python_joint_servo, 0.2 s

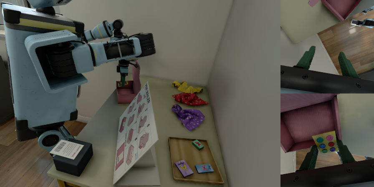R joints 108 9 -114 92 100 -67 105, 416 1 148, -5 2 -100, -44 -90 1, 49. L joints 81 33 -51 84 69 -115 -49, 528 251 269, -2 -1 -100, -100 0 2, 58. Torso joints 503. Base. Camera -113 -837 652, 55 66 -51, 79 -61 7
right.servo_j([1.877, 0.162, -1.984, 1.606, 1.738, -1.164, 1.829])
right.gripper.move(0.049)
left.servo_j([1.405, 0.577, -0.885, 1.463, 1.209, -2.008, -0.864])
left.gripper.move(0.058)
torso.move(0.503)
base.move(0.000, 0.000, 0.000)

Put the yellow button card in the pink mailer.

right.servo_j([1.757, 0.097, -2.023, 1.462, 1.693, -1.101, 1.776])
right.gripper.move(0.046)
left.servo_j([1.404, 0.576, -0.885, 1.462, 1.208, -2.007, -0.864])
